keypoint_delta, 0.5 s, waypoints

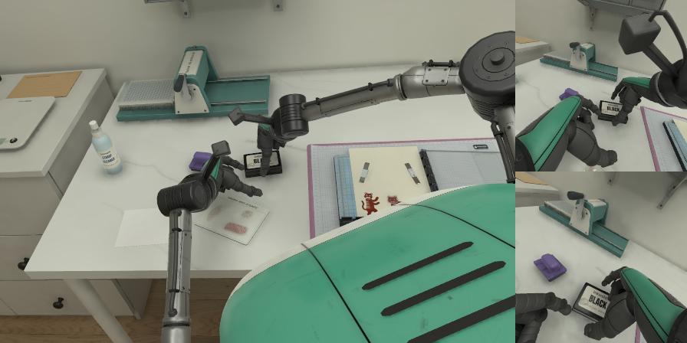R -55 634 710, -27 96 -2, -8 -1 100, 53, tips 15 0 124, 15 93 125, 6 44 75, -10 40 66, -21 39 60. L -85 615 623, 65 69 31, 43 0 -90, 49, tips 15 -3 125, 15 -91 125, 6 -44 74, -10 -40 66, -21 -39 60. Camera 669, -7 69 72, 99 10 0

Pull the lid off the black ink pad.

R498522500501500496500500505t500500500i500500500m500500500r500500500l500500501 L496500522503499497499498505t500499500i500500500m500500501r500500500l500500501
